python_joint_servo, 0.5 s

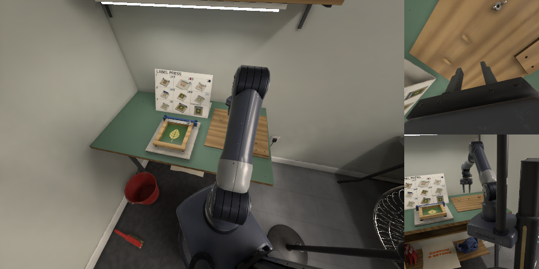R joints 38 54 63 0 64 30, 506 -347 106, 0 0 -100, -93 -37 0, 44. Torso joints 510. Base. Camera 9 119 729, 56 -27 -79, -44 -90 0
arm.servo_j([0.664, 0.935, 1.092, 0.006, 1.113, 0.523])
arm.gripper.move(0.044)
torso.move(0.510)
base.move(0.000, 0.000, 0.000)

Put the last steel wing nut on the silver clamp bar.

arm.servo_j([0.849, 1.063, 0.873, 0.004, 1.202, 0.233])
